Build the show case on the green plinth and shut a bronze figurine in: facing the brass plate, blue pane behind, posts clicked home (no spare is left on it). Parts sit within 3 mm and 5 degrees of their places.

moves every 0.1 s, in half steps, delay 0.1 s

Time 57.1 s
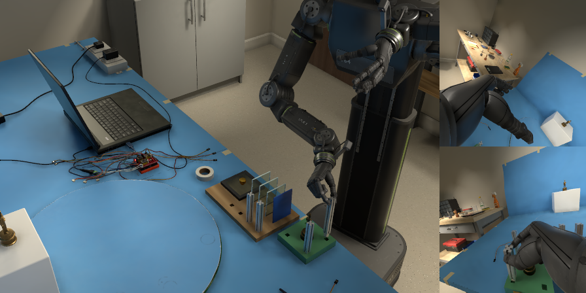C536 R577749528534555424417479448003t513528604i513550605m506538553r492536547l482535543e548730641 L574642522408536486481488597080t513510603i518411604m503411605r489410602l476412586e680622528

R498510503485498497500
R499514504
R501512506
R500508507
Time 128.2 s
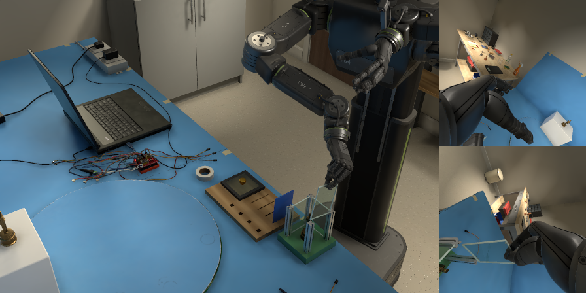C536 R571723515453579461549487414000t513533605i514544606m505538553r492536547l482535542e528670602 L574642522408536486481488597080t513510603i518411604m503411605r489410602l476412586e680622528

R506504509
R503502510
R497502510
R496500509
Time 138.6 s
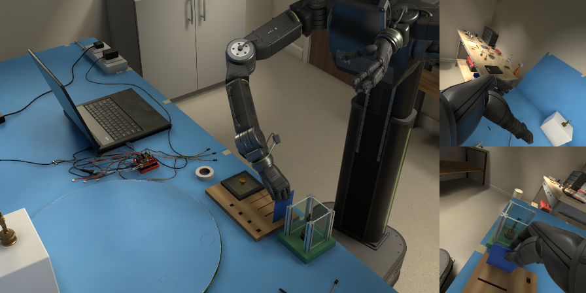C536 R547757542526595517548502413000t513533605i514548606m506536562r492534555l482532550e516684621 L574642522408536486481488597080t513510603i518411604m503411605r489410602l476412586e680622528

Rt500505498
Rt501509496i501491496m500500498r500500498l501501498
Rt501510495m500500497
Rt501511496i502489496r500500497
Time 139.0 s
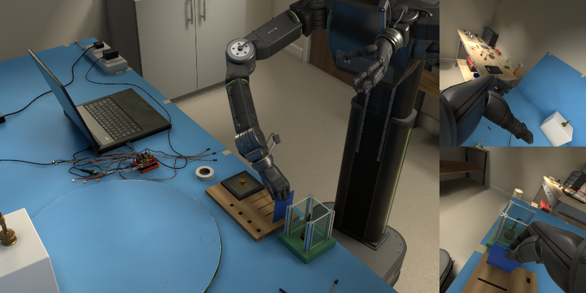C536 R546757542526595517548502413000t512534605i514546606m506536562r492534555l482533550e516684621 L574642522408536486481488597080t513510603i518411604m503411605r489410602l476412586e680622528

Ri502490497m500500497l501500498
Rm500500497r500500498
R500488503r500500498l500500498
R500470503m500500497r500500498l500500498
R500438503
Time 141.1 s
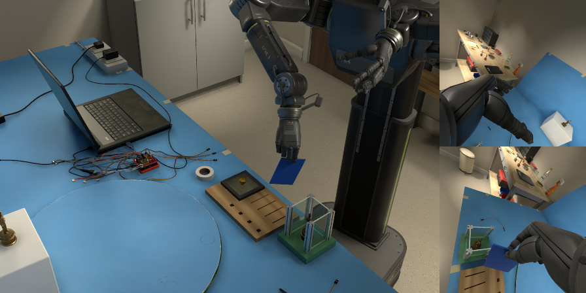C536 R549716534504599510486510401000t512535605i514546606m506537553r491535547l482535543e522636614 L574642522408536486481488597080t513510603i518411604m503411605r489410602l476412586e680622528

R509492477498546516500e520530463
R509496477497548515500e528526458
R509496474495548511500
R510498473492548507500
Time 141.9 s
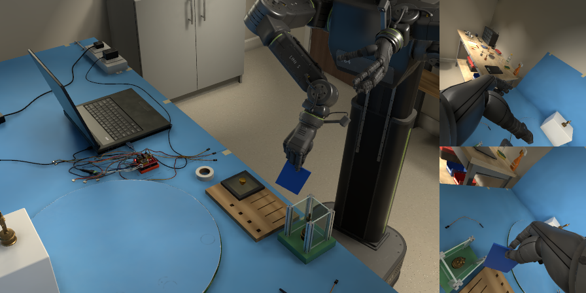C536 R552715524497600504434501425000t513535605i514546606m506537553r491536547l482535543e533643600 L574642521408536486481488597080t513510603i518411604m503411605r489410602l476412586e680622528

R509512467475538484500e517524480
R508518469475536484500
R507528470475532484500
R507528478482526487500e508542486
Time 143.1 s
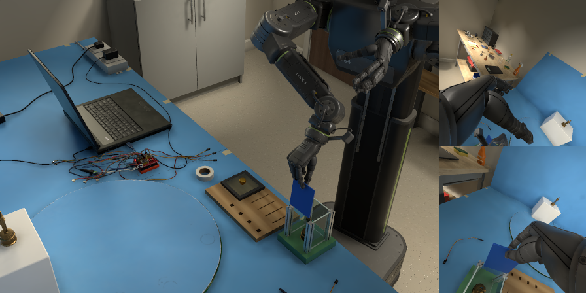C536 R554721514509598483414499449000t513535605i514546606m506537553r491536547l482535543e536651596 L574642521408536486481488597080t513510603i518411604m503411605r489410602l476412586e680622528

hold
Rt503510497i501489496
hold
hold
R502500504498508506500e509512491
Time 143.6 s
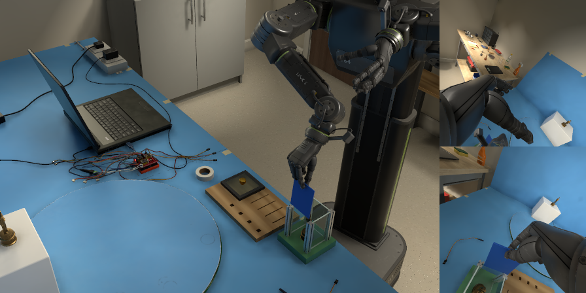C536 R555721514509598483414499449000t513535605i514545606m506537553r491536547l482535543e536651596 L574642522408536486481488597080t513510603i518411604m503411605r489410602l476412586e680622528

R506504505497516510500e514524488
R508508503498518513500e519532484
R509512501497514510500e515538486
R506510499e509532491
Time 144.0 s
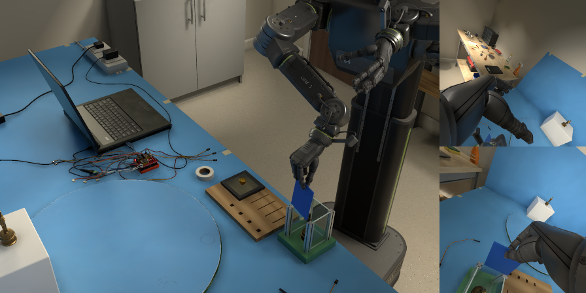C536 R555722514502598481411494456000t513535605i514545606m506537553r491536547l482535543e538654595 L574642522408536486481488597080t513510603i518411604m503411605r489410602l476412586e680622528

R506506499e505528494
R507502500e502524497
R508502503e501520498
R508502503e501520498
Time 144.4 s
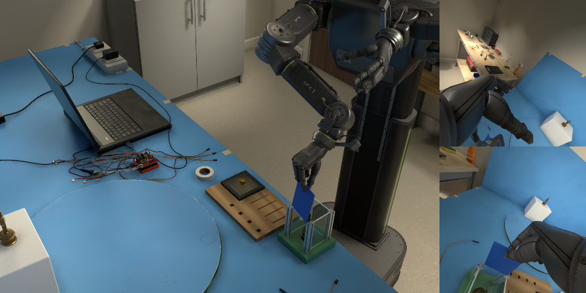C536 R556723514500598481410492458000t513535605i514545606m506537553r491536547l482535543e539659594 L574642522408536486481488597080t513510603i518411604m503411605r489410602l476412586e680621528

R506500505e498518499
R506500505e499518502
R505502506e497518500
R499500504498500499500e495520504 Le498500499
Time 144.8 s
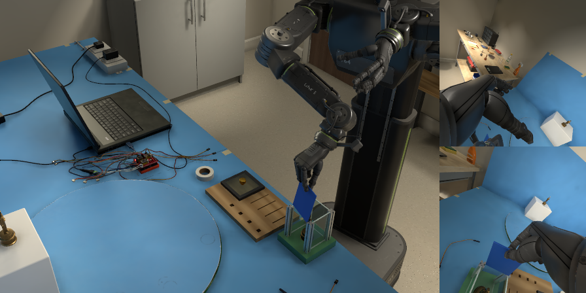C536 R557724514500598481410492458000t513535605i514545606m506537553r491536547l482535543e538662594 L574642521408536486481488597080t513510603i518411604m503411605r489410602l476412586e680622528

R494498501497500498500e495518504
Rt501511496e494514505 Le498496496
hold
R498500503
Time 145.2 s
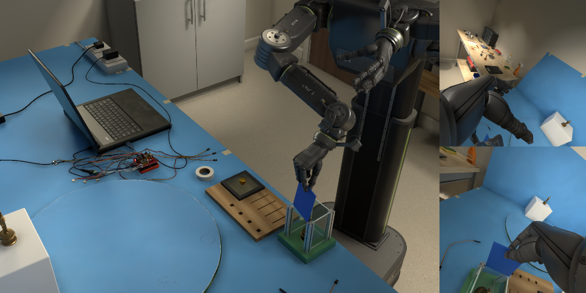C536 R557724514501598480410492458000t513535605i514546606m506537553r491536547l482535543e537664595 L574642522408536486481488597080t513510603i518411604m503411605r489410602l476412586e680621528

hold
hold
hold
R494496505498486496500e483484510
R490494507496476495500e470474520
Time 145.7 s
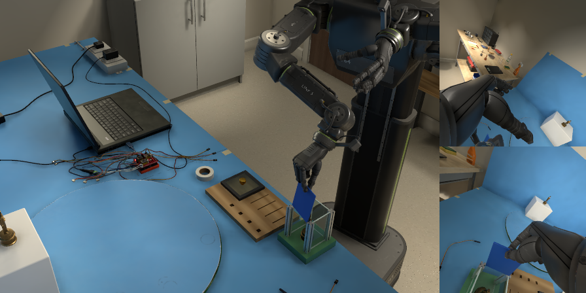C536 R557724514502598479410493457000t513535605i514546606m506537553r491536547l482535543e536664595 L574642521408536486481488597080t513510603i518411604m503411605r489410602l476412586e680622528

R491494506496476495500e474476518
R496494502
R503498500
R506500502
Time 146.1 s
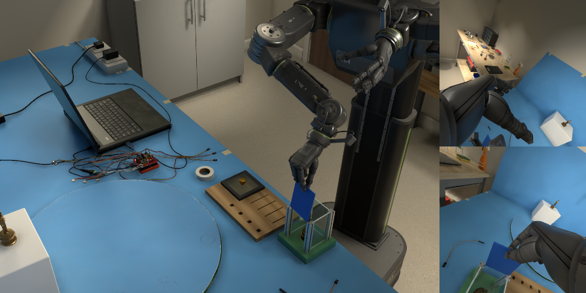C536 R555723514506597478415494448000t513535605i514546606m506537553r491536547l482535543e533661597 L574642522408536486481488597080t513510603i518411604m503411605r489410602l476412586e680622528

R509502504
R508502506
R507502508
R505500506
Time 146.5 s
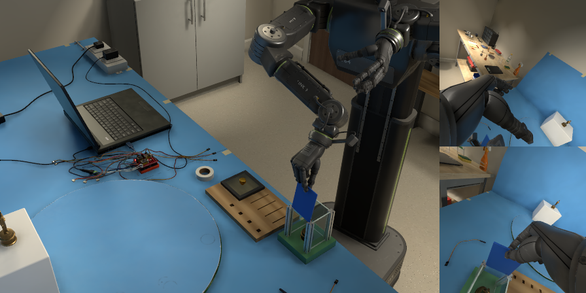C536 R557724514506597479415494448000t513535605i514546606m506537553r491536547l482535543e534661597 L574642521408536486481488597080t513510603i518411604m503411605r489410602l476412586e680622528

R500500503498500499500
R494498501497500498500
R493496500
R494496501
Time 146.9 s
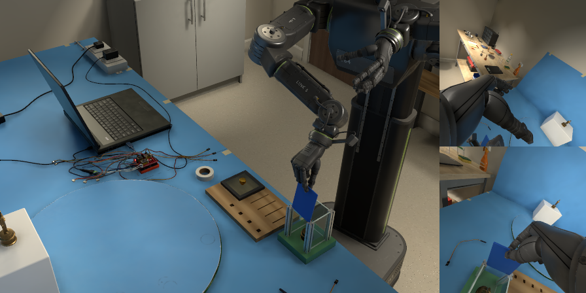C536 R557724514507597478415494448000t513535605i514546606m506537553r491536547l482535543e533662597 L574642521408536486481488597080t513510603i518411604m503411605r489410602l476412586e680622528

hold
hold
hold
R496500509494498495500
R492500514489498492500
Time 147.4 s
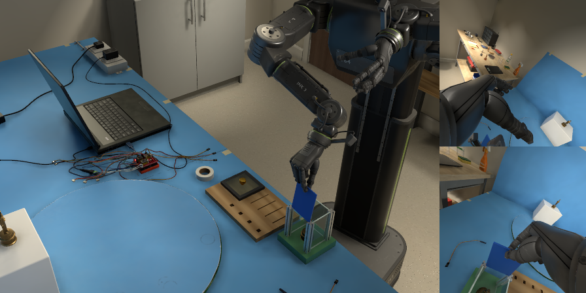C536 R556724514507597477415494448000t513535605i514546606m506537553r491536547l482535543e533662598 L574642522408536486481488597080t513510603i518411604m503411605r489410602l476412586e680622528

R492502514489500492500
R495500511492504494500
R498500506498502496500
R499500502498498499500
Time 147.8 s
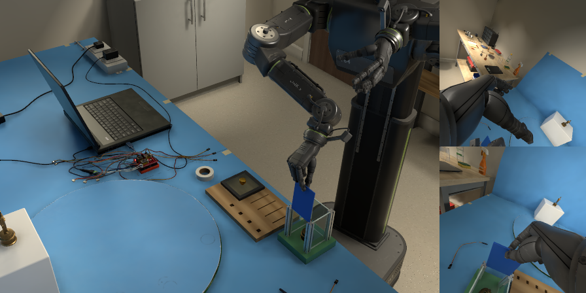C536 R555724515511595472415495448000t513535605i514546606m506537553r491536547l482535543e530663600 L574642522408536486481488597080t513510603i518411604m503411605r489410602l476412586e680622528

R496502505497496498500
R495504511494500495500
hold
hold
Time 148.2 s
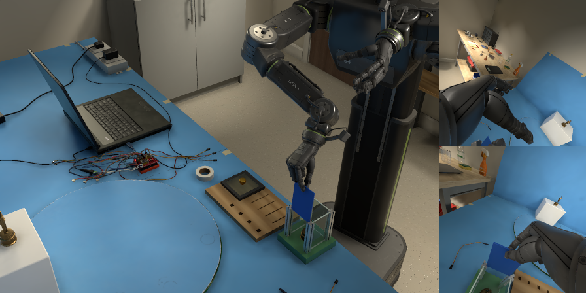C536 R555725516513595470415495448000t513535605i514546606m506537553r491536547l482535543e528663601 L574642521408536486481488597080t513510603i518411604m503411605r489410602l476412586e680622528

hold
hold
R500510503
R499524504e504512498
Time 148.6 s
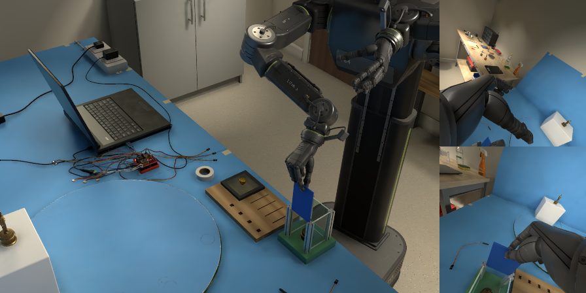C536 R555725516514594469415496448000t513535605i514546606m506537553r491536547l482535543e527664602 L574642522408536486481488597080t513510603i518411604m503411605r489410602l476412586e680622528

R498548506t501510497e504524498
R499566504e509536494
R499580504e512546494
R500580503497500500500e515552496
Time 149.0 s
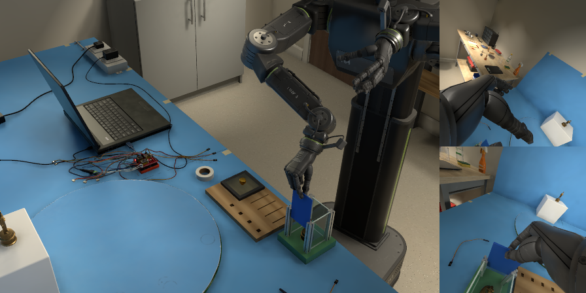C536 R555733516514594469415496448000t513535605i514545606m506537553r491536547l482535543e528667602 L574642522408536486481488597080t513510603i518411604m503411605r489410602l476412586e680622528

R500582503e518552496
R500580503e520554497
R499566504e517544497
R499544504t501508497i501492497e511528498
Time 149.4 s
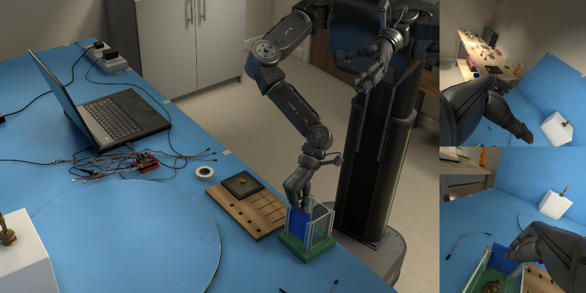C536 R555747516514594469415495448000t513535605i514545606m506537553r491536547l482535543e531676601 L574642522408536486481488597080t513510603i518411604m503411605r489410602l476412586e680622528

R499524504500500500500t500503499i500497499
R500512503t500499500i500501500
R500504503t500499500i500501500
Rt500498500i500502500
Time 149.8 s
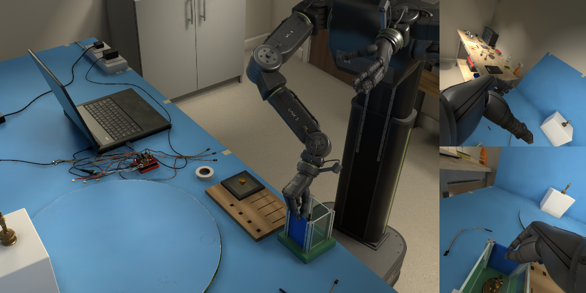C536 R555752516514594469415495448000t512533605i513547606m506537553r491536547l482535543e532679601 L574642522408536486481488597080t513510603i518411604m503411605r489410602l476412586e680622528

Rt500498500i500502500
Rt500493500i499506500m500500501r500499501l500499501
Rt500492499i499508499m500499504
Ri499505499r500498505l500498504
R500498503m500499506r500499504l500499503
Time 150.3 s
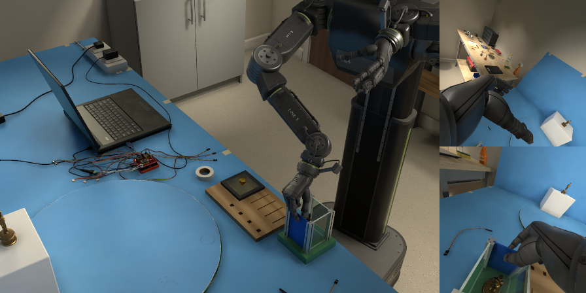C536 R555752516514594469415495448004t512528605i513552606m506537554r491535548l481535543e533679601 L574642521408536486481488597080t513510603i518411604m503411605r489410602l476412586e680622528

Rt500499500l501499505
R499486504t500495500i500505500m499500504r500500502
R496466509498500499500t500491500i500508500l501500503
R482448531495498496500m500500502r500500502
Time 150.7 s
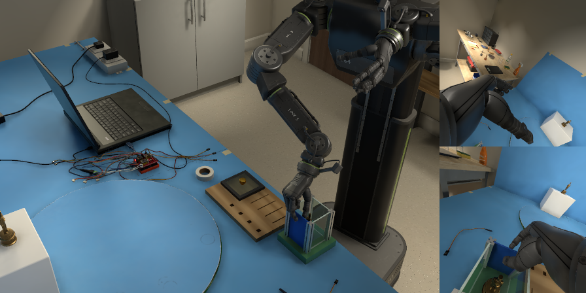C536 R555752516514594469415495448009t512524604i513555605m506536560r491534552l482533548e532679601 L574642522408536486481488597080t513510603i518411604m503411605r489410602l476412586e680622528

R464442566493496492500l500500501e426458560
R444452593489490485500r500500502e402462600
R436470607486482475500m500501501e398474626
R439490604484474468500e406492645
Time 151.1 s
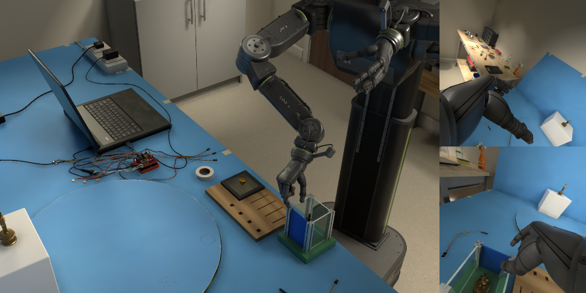C536 R550743524518592466416496446020t512516604i513562605m506536562r492534554l482533550e522674609 L574642521408536486481488597080t513510603i518411604m503411605r489410602l476412586e680622528

R443504595483470465500r500500501e425502643
R448514588483468465500e444508635
R450522585483466465500e459510624
R447530593482470467500e470514622
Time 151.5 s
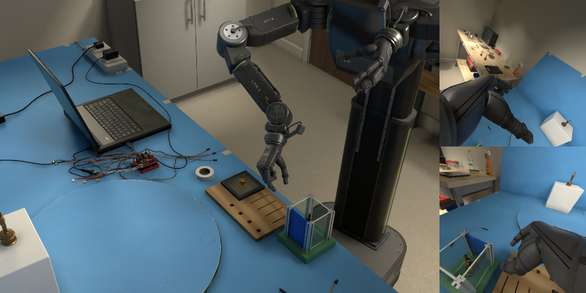C536 R541742539539584462425505434021t512516604i513562605m505537563r492534555l482533550e508673632 L574642522408536486481488597080t513510603i518411604m503411605r489410602l476412586e680622528

R440538602482476470500
R436548614487490481500
R437556617492506494500
R442564616497520508500
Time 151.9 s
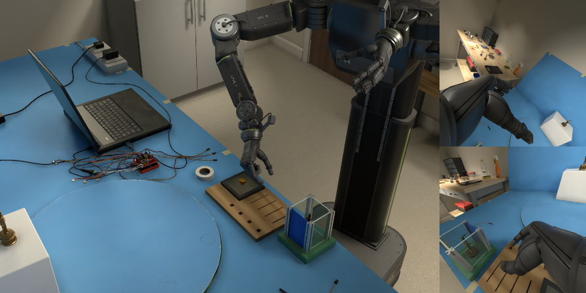C536 R530749557558572461436510424021t512516604i513562605m505537563r492534555l482533550e504679658 L573642522408536486481488597080t513510603i518411604m503411605r489410602l476412586e680622528

R445568613501532518500
R449570604503536522500
R455570589505534521500e534552575
R468560564502526514500e526538546
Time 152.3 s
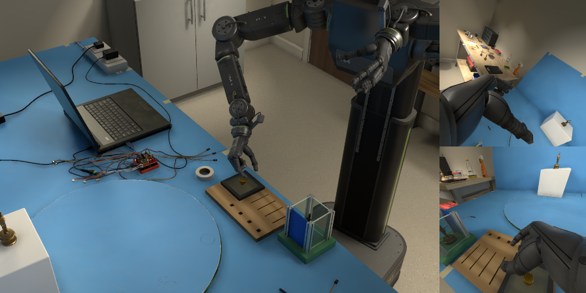C536 R521759573546575454426505433021t512516604i513562605m505537563r492534555l482533550e508687672 L573641522408536486481488597080t513510603i518411604m503411605r489410602l476412586e680622528

R483538537501514508500
hold
R499504504500502503500
hold
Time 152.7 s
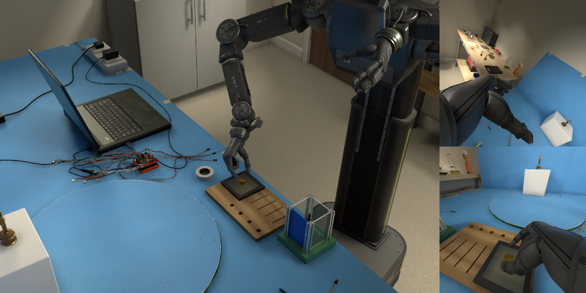C536 R517767581536579450419500442021t512516604i513562605m505537563r492534555l482533550e511691679 L573642522408536486481488597080t513510603i518411604m503411605r489410602l476412586e680622528

hold
hold
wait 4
R504498498
hold
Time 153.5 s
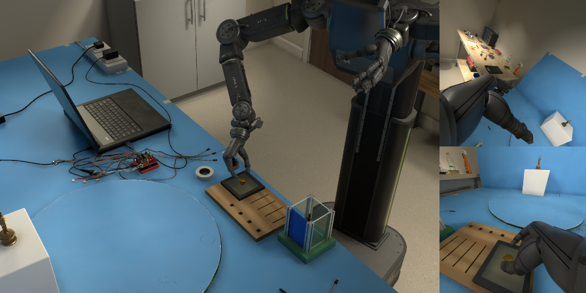C536 R517767581535579450418500442021t512516604i513562605m505537563r492534555l482533550e511692678 L573642522408536486481488597080t513510603i518411604m503411605r489410602l476412586e680622528

hold
hold
hold
R504512501
R504524501
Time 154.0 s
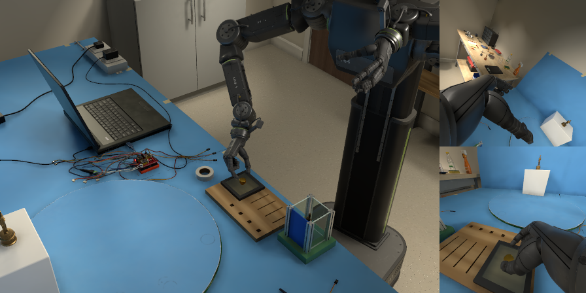C536 R517767581535579450418500442021t512516604i513562605m505537563r492534555l482533550e511692678 L573642522408536486481488597080t513510603i518411604m503411605r489410602l476412586e680622528

R504534501
R504532501
R504524501
hold
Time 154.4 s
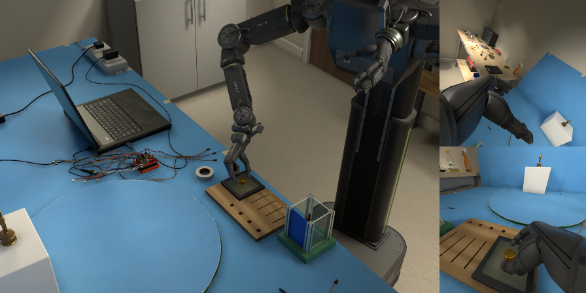C536 R517772581536579450418500442021t512516604i513562605m505537563r492534555l482533550e512695677 L573642522408536486481488597080t513510603i518411604m503411605r489410602l476412586e680622528

hold
Rt501503500i500498500
Rt501505500i500496500
Rt500505500
Rt500504500i500496500
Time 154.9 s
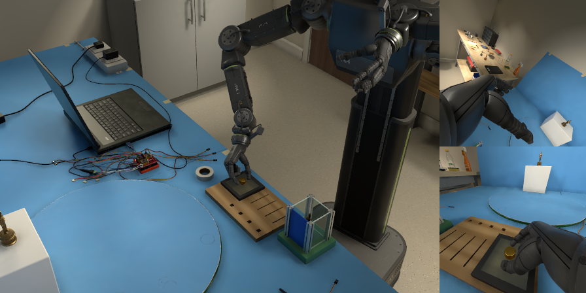C536 R518773581535579450418500442018t513518604i513561605m505537563r492534555l482533550e513696677 L573642522408536486481488597080t513510603i518411604m503411605r489410602l476412586e680622528

Rt500504500i500496500
Rt500504500i500496500
Rt500504500i500496500
Rt500504500i500496500
